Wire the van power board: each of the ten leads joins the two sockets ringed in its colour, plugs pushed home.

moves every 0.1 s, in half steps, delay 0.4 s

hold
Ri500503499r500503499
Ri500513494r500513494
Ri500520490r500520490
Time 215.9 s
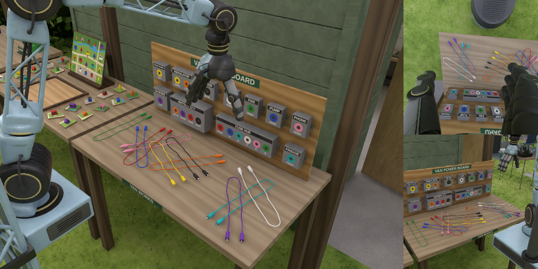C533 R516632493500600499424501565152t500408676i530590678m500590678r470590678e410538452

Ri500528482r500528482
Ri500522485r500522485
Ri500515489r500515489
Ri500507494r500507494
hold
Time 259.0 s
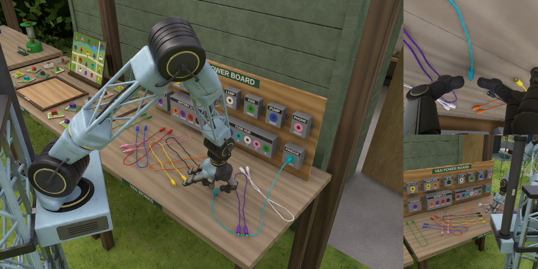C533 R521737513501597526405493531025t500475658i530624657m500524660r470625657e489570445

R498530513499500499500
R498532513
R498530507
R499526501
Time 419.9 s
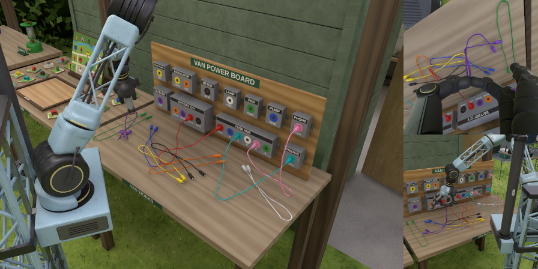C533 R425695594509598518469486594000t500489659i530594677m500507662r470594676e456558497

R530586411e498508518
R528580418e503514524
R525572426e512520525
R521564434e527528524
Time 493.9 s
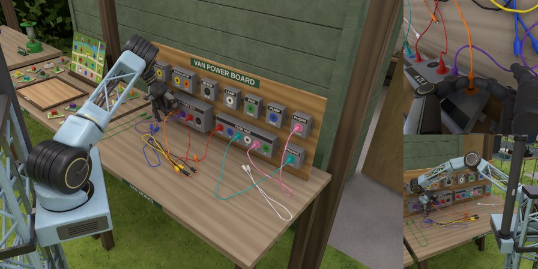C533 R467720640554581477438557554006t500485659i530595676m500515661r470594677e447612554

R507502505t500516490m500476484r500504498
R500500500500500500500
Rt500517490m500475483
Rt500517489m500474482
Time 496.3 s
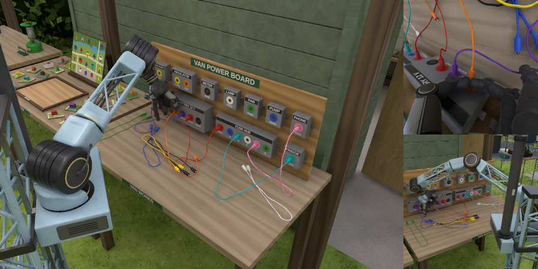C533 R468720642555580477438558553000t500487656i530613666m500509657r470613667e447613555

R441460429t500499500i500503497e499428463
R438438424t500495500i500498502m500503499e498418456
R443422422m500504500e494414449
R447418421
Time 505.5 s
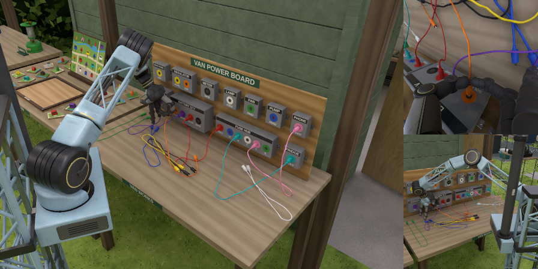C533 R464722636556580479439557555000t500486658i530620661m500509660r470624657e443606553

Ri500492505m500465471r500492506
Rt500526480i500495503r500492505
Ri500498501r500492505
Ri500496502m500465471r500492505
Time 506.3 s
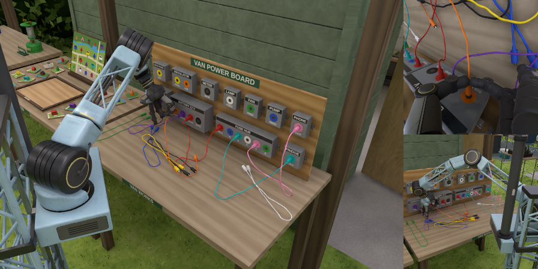C533 R464722636556580479439557555000t500486660i530606671m500508660r470609669e443606553

R500492506i500495502
R505494509
R508496512t500527479i500497501m500465470r500499500
R509496513501500499500
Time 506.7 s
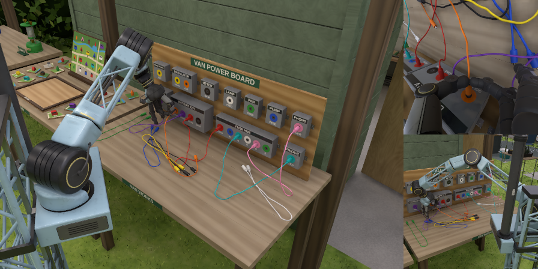C533 R463722636556580479439557555000t500485661i530600674m500507660r470602673e443606553

R512494516
R515494516r500497501
R515496516t500527478r500496502
R519498521
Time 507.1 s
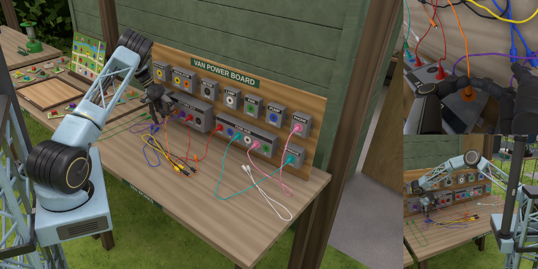C533 R463721637555580478439557554000t500486661i530595676m500507660r470601674e443607553

R522498524r500495502
R524498524
R526500525m500470475
R503504503500500500500t500526479
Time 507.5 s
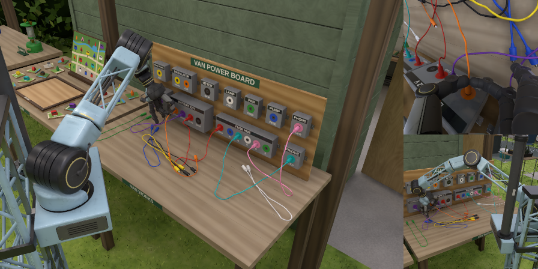C533 R464721638555581478439557555000t500486661i530595676m500507660r470599674e442608554

R504504502
hold
Rm500469474
R504504504
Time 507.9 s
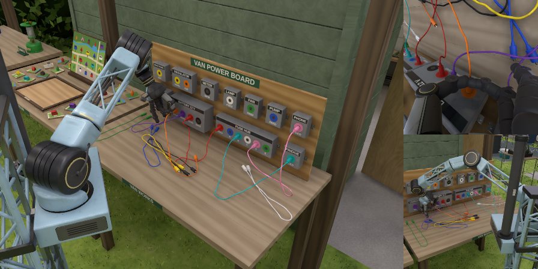C533 R464720638555581478439557555000t500487661i530595676m500503657r470596676e442609554

hold
R503502503500498497500
R503502500
R500502500
R500502500500500500500
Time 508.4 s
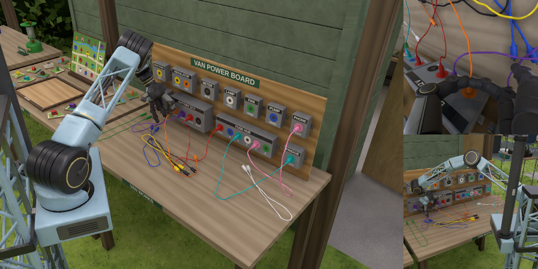C533 R464721638555581478439557555000t500487660i530595676m500503658r470596675e443608554

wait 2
Rt500524481i500501500m500470476r500501500
R501502501t500514488i500511494m500483487r500510495
Rt500499495i500520489m500504498r500520488
R504502502t500492498i500527482m500514502r500524484
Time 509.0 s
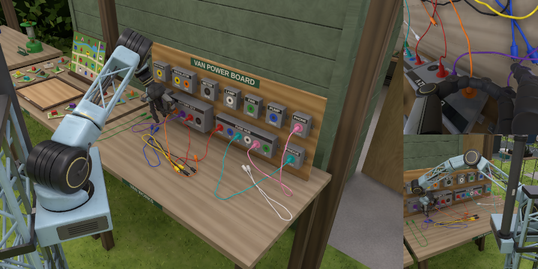C533 R464720638556580479439557555000t500488660i530595676m500504658r470596676e442607553

Ri500520486m500514503
R497500497t500493500i500512491m500512504r500511491
R484500482t500495501
R468496465
R452480444t500499500
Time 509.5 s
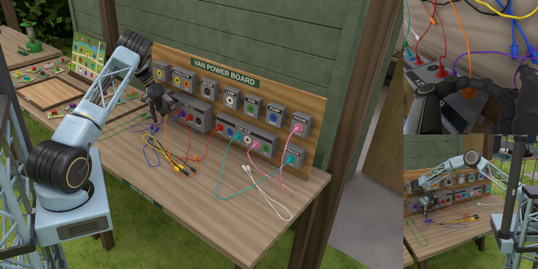C533 R465721638556580478439557555000t500485658i530613666m500507656r470613666e442607554

R441464429m500501500e492432464
R440442425t500496500m500504500e491422454
R443426425m500505500e488418448
R448420423
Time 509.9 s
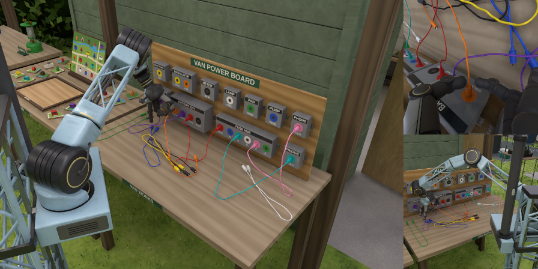C533 R461721634556580479439557555016t500479658i530625657m500518660r470624657e441604552

R460424420
R505454420500500503500
R550490422501496504500
R581514432507486510500
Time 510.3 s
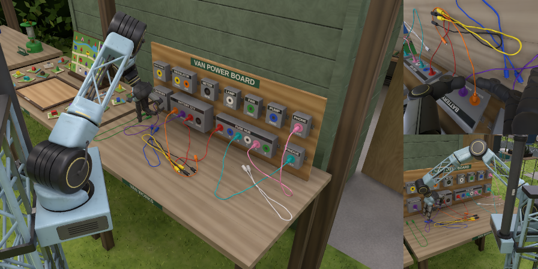C533 R449710620556580480439557555021t500476657i530625657m500521660r470624657e439588543

R580522446511474517500e559456416
R574522454515470522500e554456413
R567524461515470522500e541460417
R561522463512468522500e540468423
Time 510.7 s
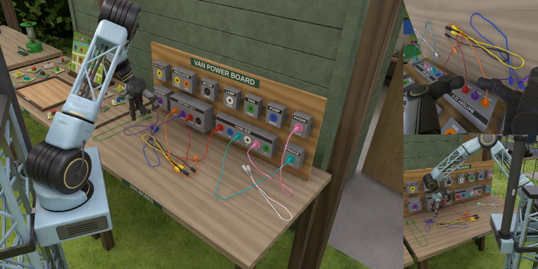C533 R449700603556581482437556554025t500475658i530625657m500524660r470624657e439572529

R560520465512468522500e546478423
R563518465510470523500e543482428
R561520463509470524500e538488435
R560518467509470524500e544494438
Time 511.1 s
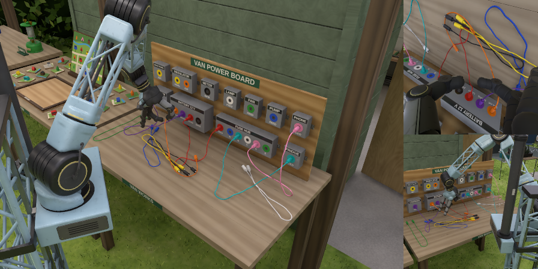C533 R465705593546589500420541544025t500475658i530625657m500524660r470624657e450563512

R558522466507472523500e561508442
R554524470505472523500e575524443
R551526473503474521500e588538442
R549526474503474521500e594548436
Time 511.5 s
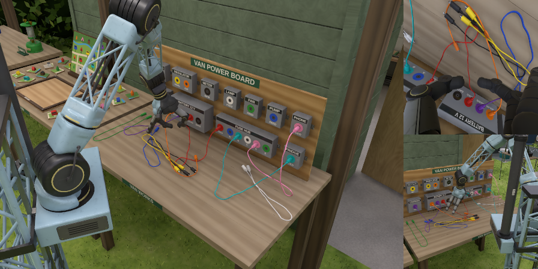C533 R477710586529595515407525526025t500475658i530625657m500524660r470624657e458559497

R551538470503474521500e597560444
R554562470502474523500e597574458
R544574477501480516500e579574482
R526574484500488508500e551558502
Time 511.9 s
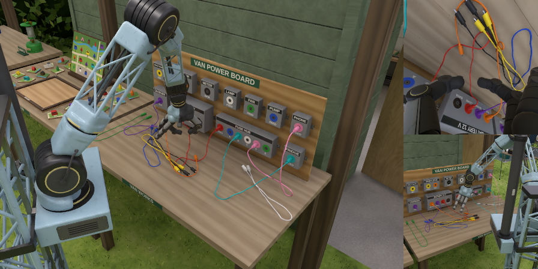C533 R488715580510597522401508506025t500475658i530625657m500524660r470624657e473563485

R509558492
R506542497
R503524500
R499510499
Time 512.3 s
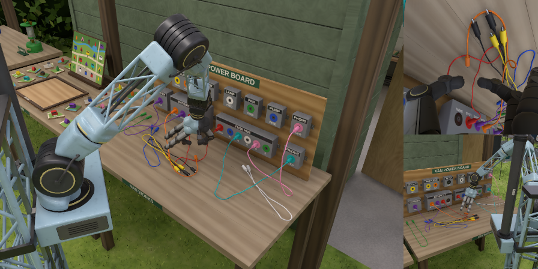C533 R498727574492597523401494489025t500475658i530625657m500524660r470624657e492578476

hold
hold
hold
R499508501500500503500
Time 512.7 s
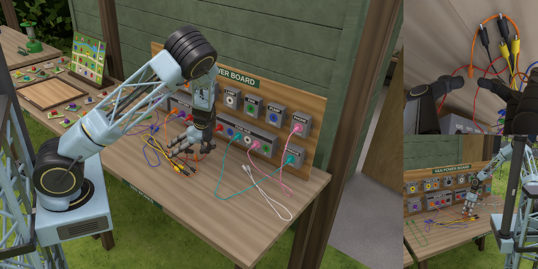C533 R500736573490597523401493487025t500475658i530625657m500524660r470624657e496584479

R497518503501500507500
R497528506500500508500
R496530504500500508500
R496528504500500506500
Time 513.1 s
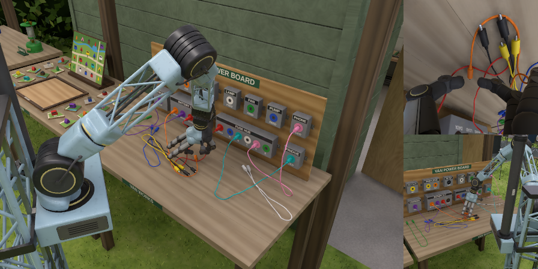C533 R499737573490597523401493487025t500475658i530625657m500524660r470624657e496584479

R500524500500500503500
R500520500
R500514500
R497510500t500499501
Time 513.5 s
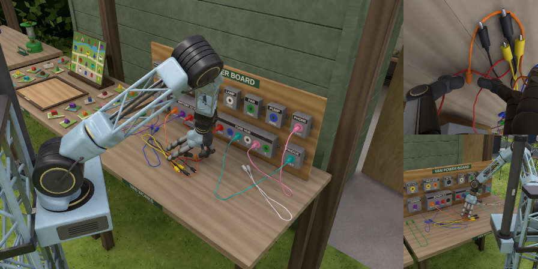C533 R498743574484596523402487487025t500475658i530625657m500524660r470624657e501590479

Rt500502502m500498500
Rt500504502m500495500
Rt500500502
R494508500t500498502m500495500
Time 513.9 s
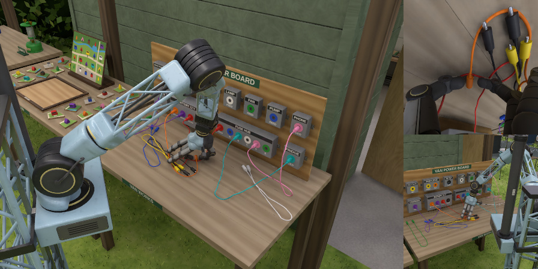C533 R499745574484596523402487487024t500476656i530625657m500524660r470624657e503593480

Rm500495500
Rm500495500
Rm500495500
Rm500495500
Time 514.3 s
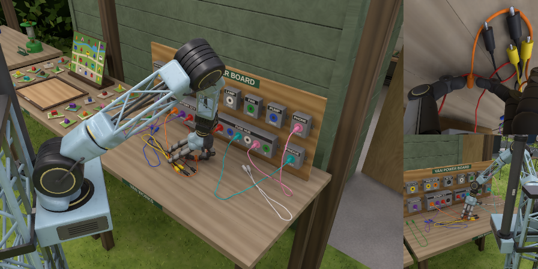C533 R499745574485596523402487487019t500477656i530625657m500520660r470624657e502593480

Rm500495500
R497508500t500499502m500499500
Rt500503501i500499501m500496498r500498502
Rt500506499i500495504m500492495r500495505
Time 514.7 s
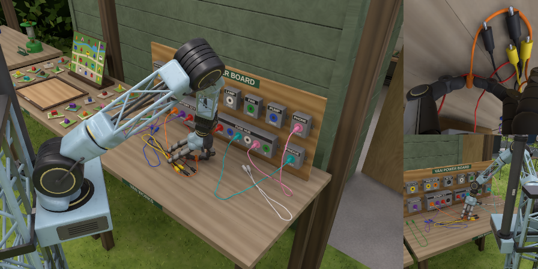C533 R499745574485596523402487487014t500476656i530625657m500514660r470624657e502593481

Rt500508499i500492507m500489494r500493506
Rr500492506
Ri500492506m500490495r500492506
Rt500507498i500492506r500492506
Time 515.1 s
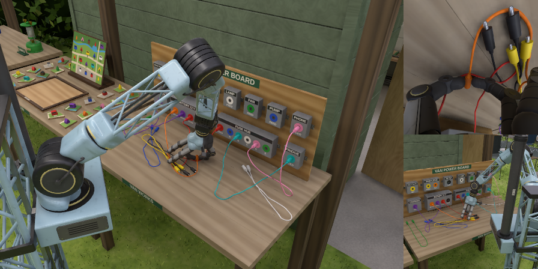C533 R499746574485596523402487487010t500477656i530625657m500511659r470624658e502593481

Rt500508498i500492506r500492505
Ri500492505r500492505
Rm500489494r500492505
R496508498i500496503r500492505
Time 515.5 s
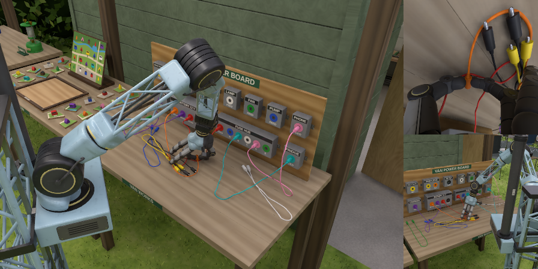C533 R499745574485596523402487487008t500478656i530615665m500509659r470615665e502593481

R496508498i500493504r500492505
R500500500500500500500
Ri500499501r500496502
hold
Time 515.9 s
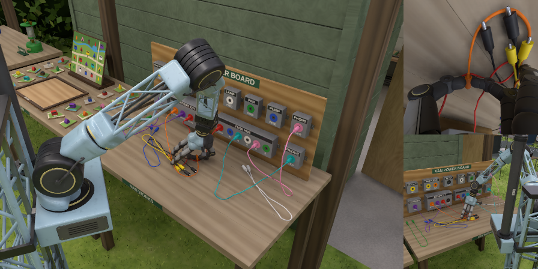C533 R499745574484596523402487487007t500479657i530609669m500510659r470605671e502593480

hold
hold
Rt500508497m500487494r500499500
R500500500500500500500
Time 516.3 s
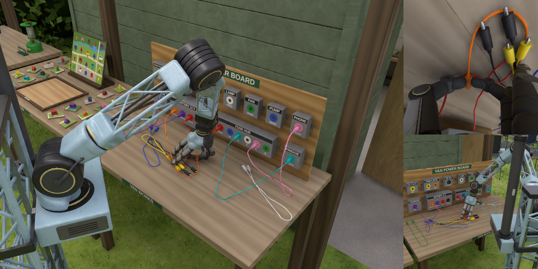C533 R499745574484596522402486487007t500479657i530606672m500510660r470598675e502593480

hold
Rt500509496m500487492r500498500
hold
R500500500
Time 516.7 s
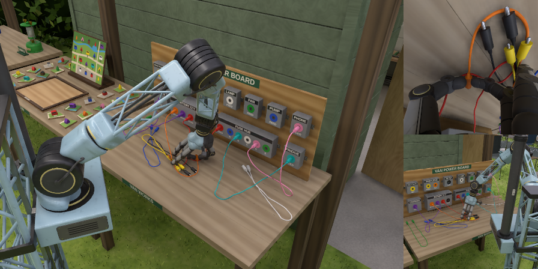C533 R499745574484596522402487487007t500480658i530607671m500510661r470596676e502593480

hold
hold
hold
Rm500486492
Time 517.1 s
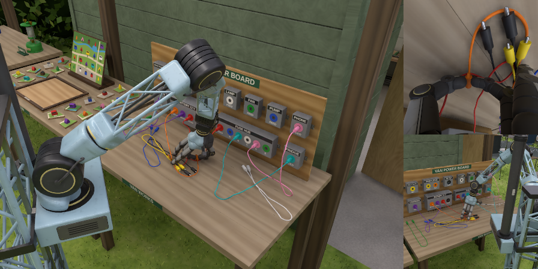C533 R499745574484596522402486487007t500480658i530607671m500510661r470594676e502593480

Rt500507497i500504497m500490494r500505498
Rt500501498i500505496m500501497r500514493
Rt500496500i500514490m500511499r500522487
Rt500494500m500514499
Rt500493501m500513501r500515490
Rt500494500i500506495m500506500r500509493
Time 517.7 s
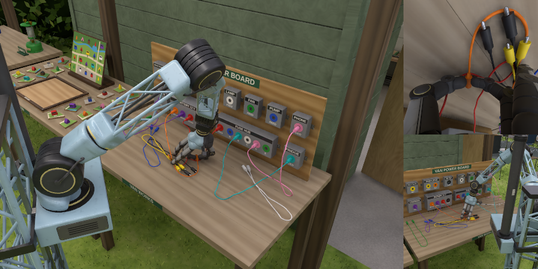C533 R499745574484596522402486487007t500480658i530607671m500510661r470595676e502593480

Ri500505496m500502500r500507495
Rt500496500i500505496r500505496
Ri500505496
Rt500498501i500503497
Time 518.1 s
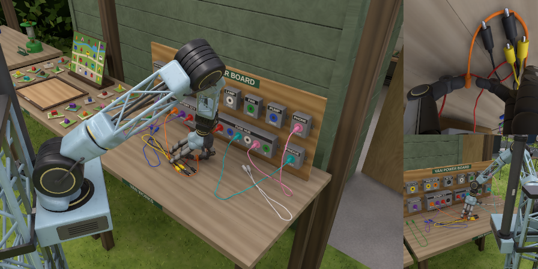C533 R499745574484596522402487487022t500476658i530618663m500522660r470616663e502593480

R499490499t500499501
R496476498t500500501
R496466498t500502501
R497464500
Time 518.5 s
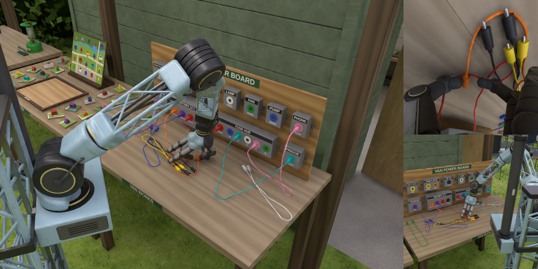C533 R499745574484596522402487487028t500472657i530622659m500523660r470624657e502593480

R500476500t500502500
hold
hold
hold
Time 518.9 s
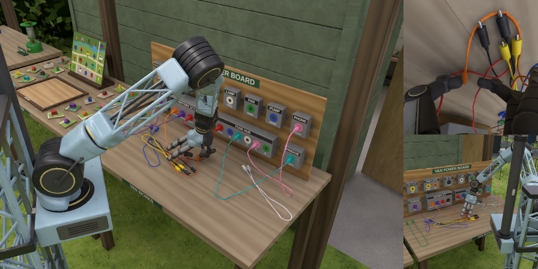C533 R498741574484596522402487487028t500472658i530624657m500524660r470624657e501590478

R506496500500504500500t500501500
R511492503501510501500
R513492502500510503500
R510494502499508501500
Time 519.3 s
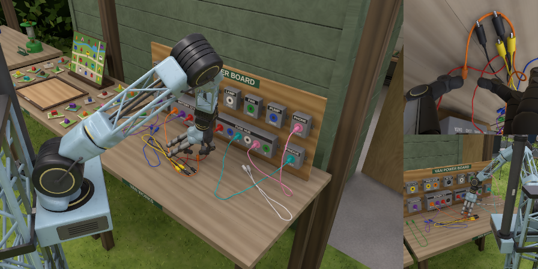C533 R498738574484596522402487487027t500473658i530624657m500524660r470624657e500589477

R507496502
hold
hold
hold
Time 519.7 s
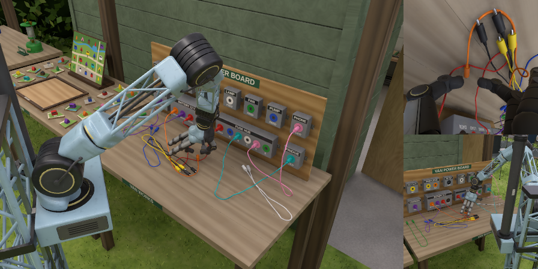C533 R500736574484596523401486492026t500474658i530624657m500524660r470624657e500588476

R497510508502500496500
R498520518502502493500
R499528523500502492500
R499532520
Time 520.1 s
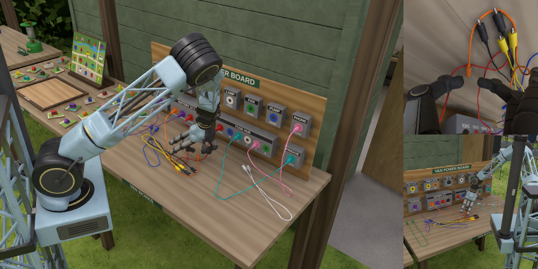C533 R501736574485596523401486494026t500474658i530624657m500524660r470624657e500588477

R499530511500500494500
R501524504
R497514503
R500510500
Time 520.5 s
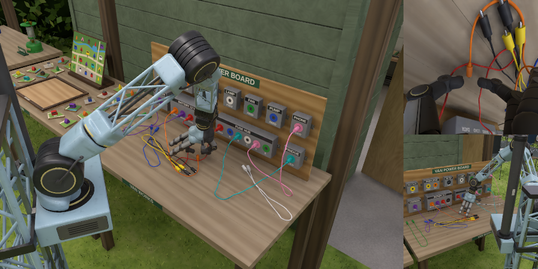C533 R501740577488596524401489495026t500474658i530624657m500524660r470624657e498588482

R500506500
hold
R499502499
Rt500502499m500499500
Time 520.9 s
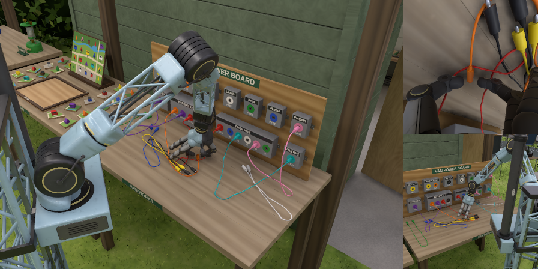C533 R501745579491597524400492495026t500474658i530624657m500524660r470624657e498590487

Rt500505500m500495500
hold
Rm500495500
Rt500504500m500495500
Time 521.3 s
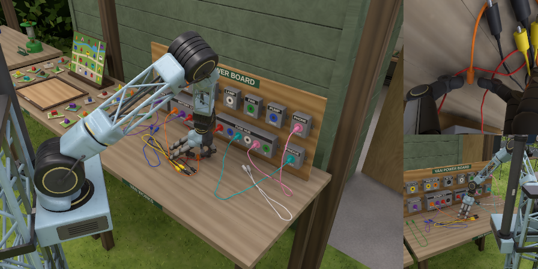C533 R501745579491597524400492495026t500474658i530624657m500524660r470624657e498590488

Rm500495500
Rt500503500m500495500
Rt500504500m500495500
Rt500504500m500495500
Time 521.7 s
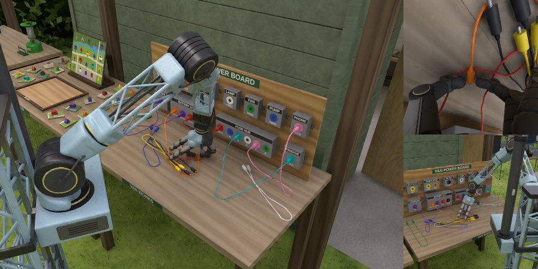C533 R501745579491597524400492495017t500478658i530624657m500519660r470624657e498590488

Rt500501499m500501500
Rt500502498i500499501m500497498r500499501
Rt500503498i500494505m500494497r500495504
Ri500493506r500493506
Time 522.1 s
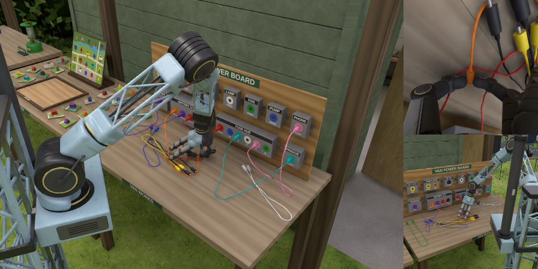C533 R501745579491597524400492495010t500481658i530624657m500514660r470624657e498590488

Ri500492506r500493506
Ri500492506r500492506
Rt500504498i500492506m500493497r500493505
Rt500505498i500492505r500493505
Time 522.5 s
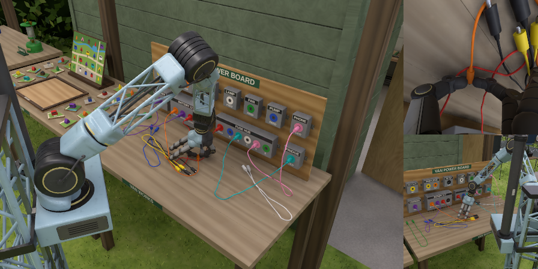C533 R501746579491597524400492495008t500482658i530623658m500513660r470623658e498590488

Ri500492505m500492496r500492505
Ri500492505r500492505
Ri500492505r500492505
Ri500492505r500492504
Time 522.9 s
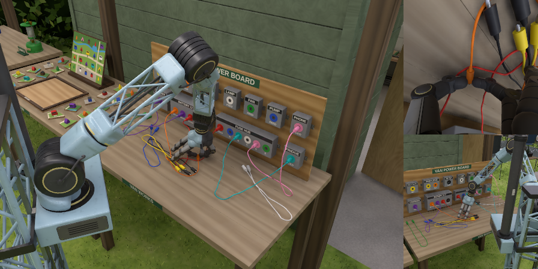C533 R500745579491597524400492495007t500482658i530616664m500512660r470614666e498590488

R501498507
R502490517500498500500i500492505r500495502
R500490530500496500500i500492505r500495502
R498494540501494499500i500492505
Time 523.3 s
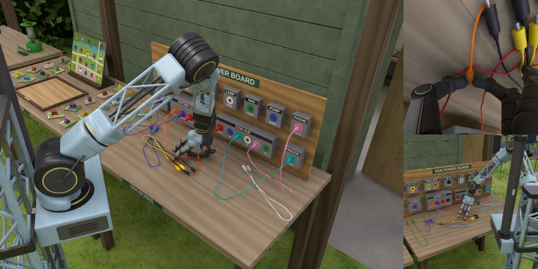C533 R500745579490597524401491495007t500482658i530612666m500512660r470605671e498591487

R495502539501492499500i500492504
R494510529i500491504r500498501
R499512517500496500500i500496502m500493496r500502499
R500510508t500500498i500505497m500500498r500513493
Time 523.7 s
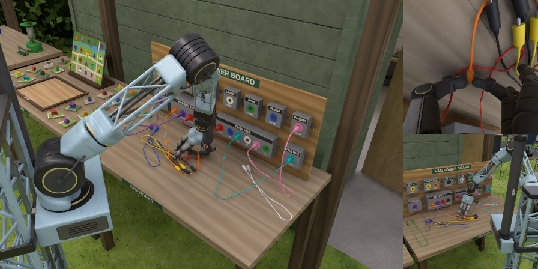C533 R501744582489597523401491493007t500482658i530605671m500512660r470598675e499592488

Rt500494500i500513492m500508499r500526484
Rt500492501i500516490m500511500r500521487
Rt500492501i500520485m500511501r500515489
Rt500493500i500513490m500506501r500509493
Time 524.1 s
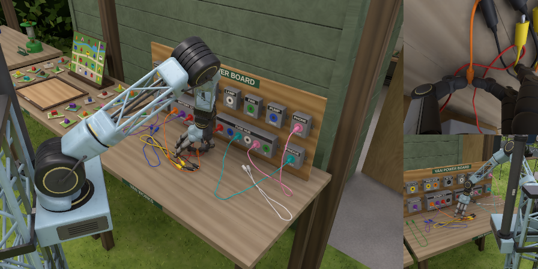C533 R500745588488597523401490488007t500482658i530601673m500512660r470595676e500596491

Rt500495500
R501500499i500501499
R501490499
R501476499
